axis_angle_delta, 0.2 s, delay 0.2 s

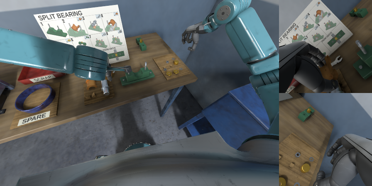R 587 -367 142, 0 0 -100, 100 3 0, 28, tips 16 17 107, 16 76 108, 6 44 74. L 490 66 125, 19 3 -98, -97 -14 -19, 44, tips 16 -17 124, 21 -76 125, 4 -77 125. Base. Camera 156 -14 447, 52 -11 -85, -20 -98 0

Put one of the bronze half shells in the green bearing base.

right position: 0.0 0.0 0.0; rotation: 0.95 -0.23 0.20 0.1; gripper: 2.8; thumb: 0.0 0.0 0.0; index: 0.0 0.0 0.0; middle: 0.0 0.0 0.0
left position: 2.8 -9.3 1.4; rotation: 0.10 -0.99 -0.09 3.5; gripper: 2.9; thumb: 0.1 -1.9 -0.3; index: -0.1 1.2 -0.2; middle: 0.0 0.6 -0.1
base: 0.0 0.0 0.0
